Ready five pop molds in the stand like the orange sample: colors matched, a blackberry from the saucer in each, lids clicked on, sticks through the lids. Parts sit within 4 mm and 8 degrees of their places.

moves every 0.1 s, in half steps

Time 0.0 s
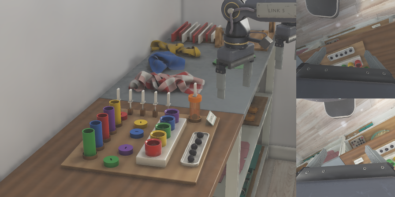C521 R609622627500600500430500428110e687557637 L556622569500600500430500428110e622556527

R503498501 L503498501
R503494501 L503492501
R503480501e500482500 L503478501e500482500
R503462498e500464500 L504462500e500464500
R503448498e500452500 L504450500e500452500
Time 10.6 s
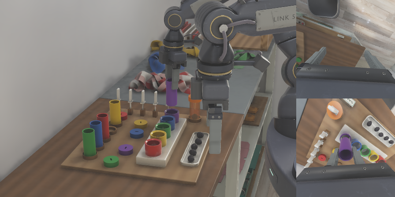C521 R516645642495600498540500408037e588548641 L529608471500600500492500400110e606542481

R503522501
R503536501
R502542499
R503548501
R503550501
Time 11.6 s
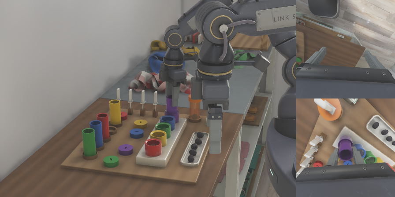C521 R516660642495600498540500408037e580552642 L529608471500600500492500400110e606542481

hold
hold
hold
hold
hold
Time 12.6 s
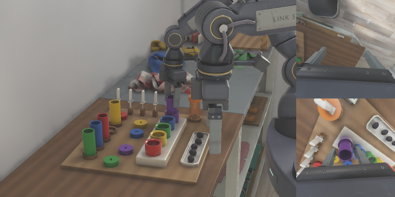C521 R517659642496600498540500408056e581552642 L529608471500600500492500400110e606542481

R480448488499500503500
R458452475
R429464460499500503500
R407476449498500504500
R397488443498500505500
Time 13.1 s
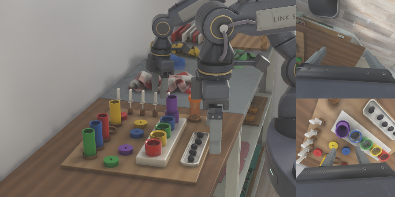C521 R503649634493600497540500408056e575553639 L529608471500600500492500400110e606542481

R398496445498500505500
R397500443498498505500
R397504443497500506500
R398508445497500506500
R398512445498500505500
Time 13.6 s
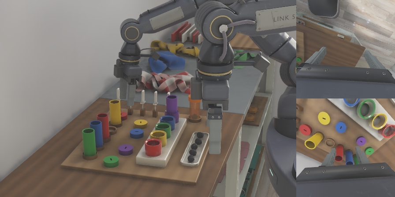C521 R476649619490599495540499408056e556565631 L529608471500600500492500400110e606542481

R397516443498500505500
R403520447498500505500
R425522460498500505500
R452522476
R479512491
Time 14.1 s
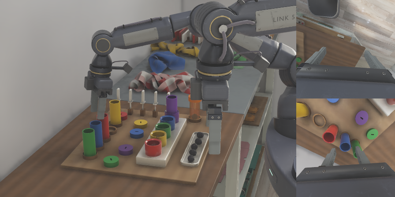C521 R455655608487599494540500408056e540584620 L529608471500600500492500400110e607542481

R494504497499500503500
hold
hold
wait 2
R502498503
hold
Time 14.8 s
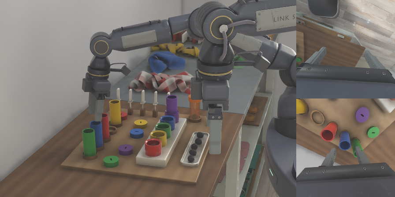C521 R454655607486599494540500408056e539585619 L529608471500600500492500400110e607542481

R502498503
hold
hold
R503516501
R503534501
R504548502
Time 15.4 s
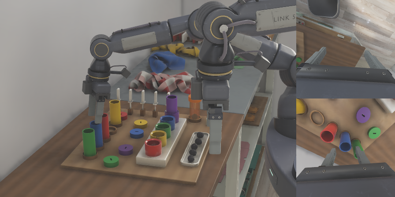C521 R454659607486599494540500408056e539586620 L529608471500600500492500400110e607542481

R502550503500500500477
R504540502
R501522502
hold
R503500501
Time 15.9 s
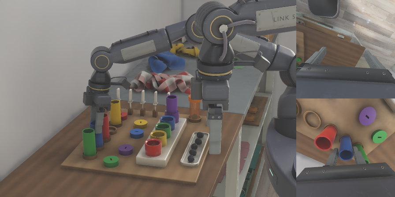C521 R454667608486599494540500408037e538589620 L529608471500600500492500400110e607542481

hold
hold
R503498501500500500495
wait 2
R504484500
R511468499
R530448499
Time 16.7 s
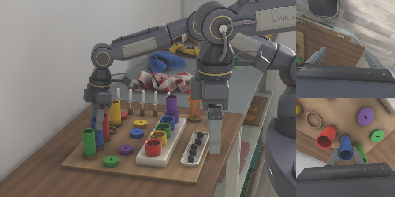C521 R455663607486599494540500408037e539587620 L529608471500600500492500400110e607542481

R555438503
R575434511
R588440517
R593450523
R595456529
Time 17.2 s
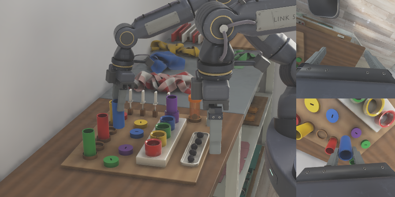C521 R475649611485599494540500408037e554566626 L529608471500600500492500400110e607542481

R600462535
R600470538
R598478539
R599482541
R598490543
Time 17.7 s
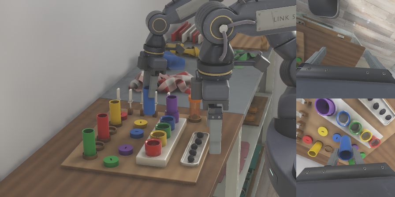C521 R499643621485599494540500408037e575551635 L529608471500600500492500400110e606542481

R593496542
R571506531
R543512519
R519510510
hold
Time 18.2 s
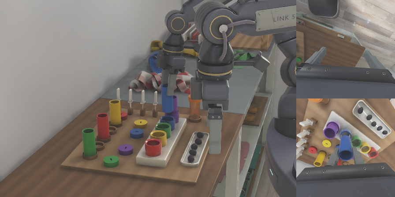C521 R512644627486599494540500408037e587547638 L529608471500600500492500400110e606542481

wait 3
R502500499
hold
R502500499
hold
R502498499
hold
R502500499
R503510498
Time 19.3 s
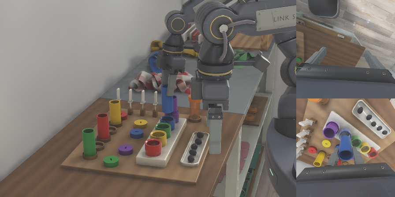C521 R512645627486599494540500408037e587547638 L529608471500600500492500400110e606542481

R502522496
R503534498
R502542499
R503548501
R503548501
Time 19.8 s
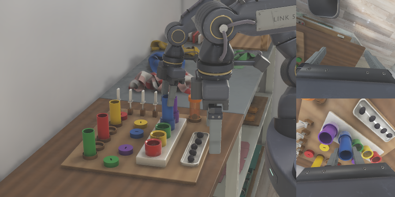C521 R512655627486599494540500408037e583549638 L529608471500600500492500400110e606542481

R502542499
R502528499500500500519
R502514499
hold
hold
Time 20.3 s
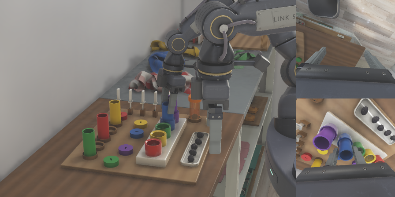C521 R512660626486599494540500408050e579551638 L529608471500600500492500400110e606542481

hold
hold
hold
hold
hold
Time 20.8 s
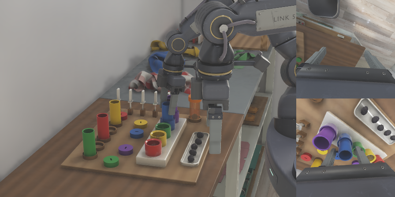C521 R512660626486599494540500408056e579551638 L529608471500600500492500400110e606542481

hold
hold
hold
R503480501
R499460498
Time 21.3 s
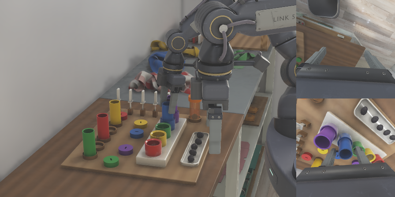C521 R512658626486599494540500408056e579551638 L529608471500600500492500400110e606542481

R480448488498498501500
R457452476498498501500
R427464461498498504500
R409476448498496505500
R397488443498496505500
